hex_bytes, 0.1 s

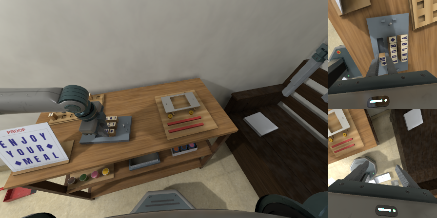R 450 264 286, 0 100 0, 97 0 -23, 102. L -282 531 307, -1 99 12, -7 -12 99, 23. Base. Camera 589, 0 76 65, 100 0 0

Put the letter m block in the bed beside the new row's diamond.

80080080080080080034980480D80C85F806801E21800800800
